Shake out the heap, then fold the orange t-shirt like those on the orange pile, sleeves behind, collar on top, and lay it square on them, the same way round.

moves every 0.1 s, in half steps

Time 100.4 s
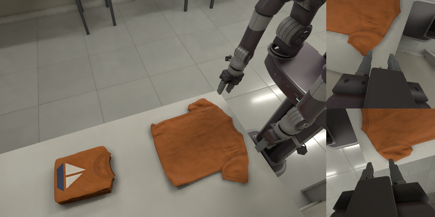C555 R578703419488599493407486467043e600579430 L605703342486599498593514534043e621578345

R507490501509500484500 L509490492503500481500
R507492501506500487500 L508492494502500486500
R504490501505500488500 L508492494501500487500
R504492501507500490503e478492491 L508490497501500487503e504496498
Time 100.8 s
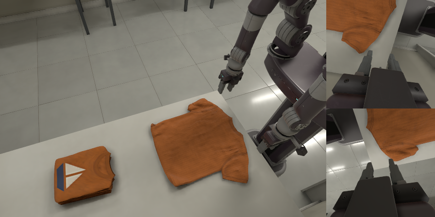C555 R578702419496600498406496467043e591575425 L607702341496600499594504534043e621576344

R504488498e494498495 L505484494502500491500e514490499
R504476490501500496500 L501474490
R502468486 L499468489
R499466486 L498466487
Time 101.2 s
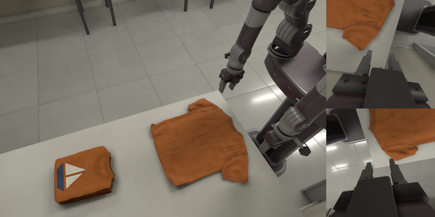C555 R579696417500600500406500467046e593572424 L607696339500600500594500534046e625572344

R498466485 L498466487
R496460483500500500503 L496460486
R494438473 L493440478
R494418465 L493418469499500499503
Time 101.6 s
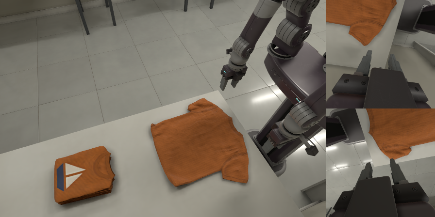C555 R577685412500600501406500467049e601565426 L605685334500600500594500534046e633566344

R494410462497500500500 L494410465
R494416465 L494416468
R496450478 L495450482
L497486495
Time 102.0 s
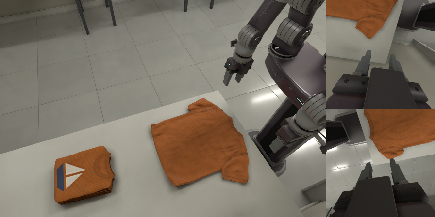C555 R576671406499600500406499467049e612559429 L604671329500600500594500534049e644559345

R499500501
hold
R501498501
hold
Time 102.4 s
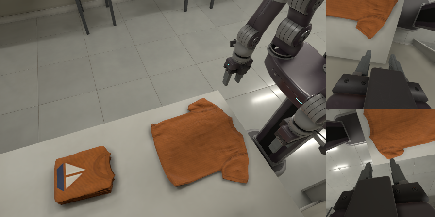C555 R576672406500600500406500467049e612559429 L604671329500600500594500534049e644559345

hold
hold
hold
B499496500
B496487500
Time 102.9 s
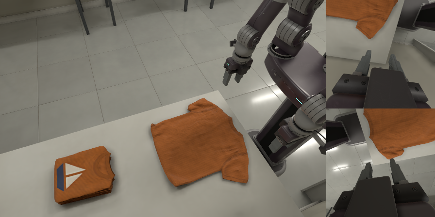C555 R576672406500600500406500467049e612559430 L603672329500600500594500534049e644559346

R503498505500500500500 B492475500
B488463500
B485454500
B483447499
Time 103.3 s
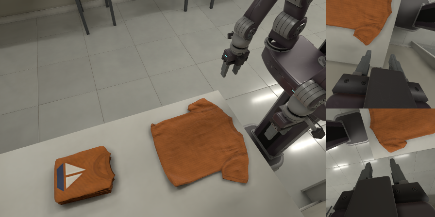C555 R576671423500600500406500467049e612559445 L603671345500600500594500534049e644559362

B481442499
B481441500
B482444500
B483447500
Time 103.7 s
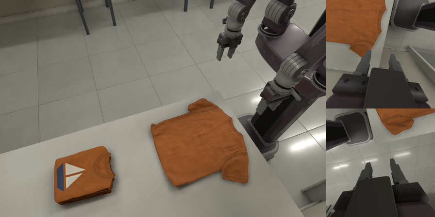C555 R575671450500600500406500467049e611559472 L602671372500600500594500533049e642559388

B485455500
B488463500
B492475499
B496487500
